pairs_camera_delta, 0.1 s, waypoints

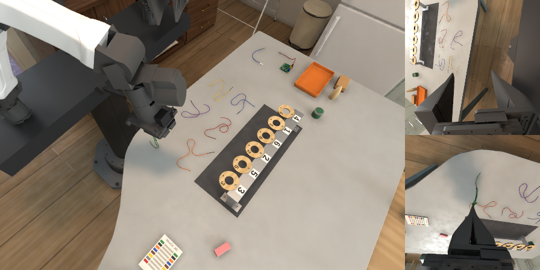R -145 -14 617, 12 56 82, 52 -74 43, 0. L -118 -379 760, 13 90 43, -86 -11 50, 75. Camera 1439, 7 -52 -85

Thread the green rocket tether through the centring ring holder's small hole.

R: position x=+0 y=+0 z=-1 rotation rx=-0.1 ry=-0.6 rz=-1.0 | L: position x=+0 y=+0 z=+0
